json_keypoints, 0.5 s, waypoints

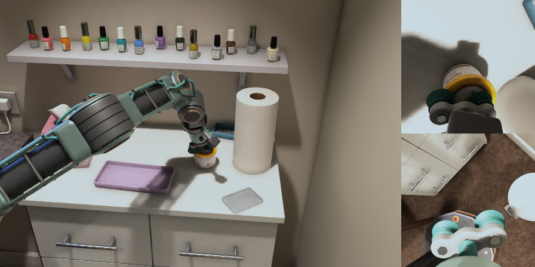R 480 -2 125, 4 47 -88, 83 -51 -23, 40. L 558 655 55, 17 35 -92, 92 28 27, 0. Camera 557 -312 701, -1 85 -52, 100 1 1
{"right": {"points": [474.4, -58.0, 230.9, 454.8, 13.4, 131.8, 504.5, -17.4, 118.0]}, "left": {"points": [537.7, 613.5, 165.5, 566.9, 658.2, 57.6, 548.5, 652.6, 52.1]}}

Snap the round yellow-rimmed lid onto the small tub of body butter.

{"right": {"points": [474.3, -58.1, 230.8, 454.6, 13.3, 131.7, 504.3, -17.5, 117.8]}, "left": {"points": [539.2, 619.5, 162.9, 566.6, 658.5, 52.4, 548.0, 652.7, 47.5]}}
